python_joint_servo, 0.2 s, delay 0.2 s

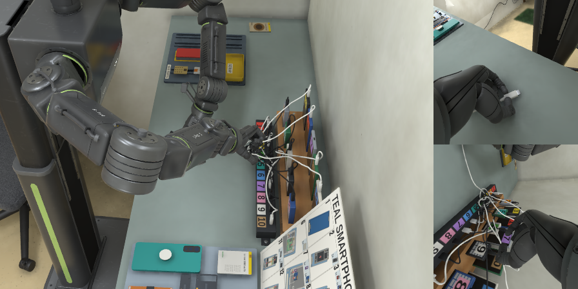R joints 108 46 -133 123 12 -23 30, 506 -99 183, 67 -2 -74, 3 100 0, 9, tips 14 24 90, 15 55 91, 5 36 63, -8 34 56, -18 33 50. L joints 75 38 -122 111 94 -46 -35, 278 113 0, -25 31 -92, 29 93 24, 2, tips 14 -27 90, 16 -47 92, 6 -37 57, -8 -35 51, -18 -34 46. Torso joints 791. Base. Camera 492 -991 1109, -7 70 -71, 99 11 0
right.servo_j([1.878, 0.810, -2.329, 2.138, 0.211, -0.396, 0.531])
right.gripper.move(0.009)
right.move_thumb(0.014, 0.024, 0.090)
right.move_index(0.015, 0.055, 0.091)
right.move_middle(0.005, 0.036, 0.063)
right.move_ring(-0.008, 0.034, 0.056)
right.move_little(-0.018, 0.033, 0.050)
left.servo_j([1.306, 0.669, -2.127, 1.936, 1.635, -0.801, -0.613])
left.gripper.move(0.002)
left.move_thumb(0.014, -0.027, 0.090)
left.move_index(0.016, -0.047, 0.092)
left.move_middle(0.006, -0.037, 0.057)
left.move_ring(-0.008, -0.035, 0.051)
left.move_little(-0.018, -0.034, 0.046)
torso.move(0.791)
base.move(0.000, 0.000, 0.000)

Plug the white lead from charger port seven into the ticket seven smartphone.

right.gripper.move(0.008)
right.move_thumb(0.014, 0.024, 0.091)
right.move_index(0.014, 0.054, 0.091)
right.move_middle(0.005, 0.037, 0.062)
right.move_ring(-0.008, 0.034, 0.055)
right.move_little(-0.018, 0.033, 0.049)
left.servo_j([1.254, 0.700, -2.080, 1.869, 1.814, -0.815, -0.841])
left.gripper.move(0.001)
left.move_thumb(0.015, -0.030, 0.089)
left.move_index(0.016, -0.045, 0.091)
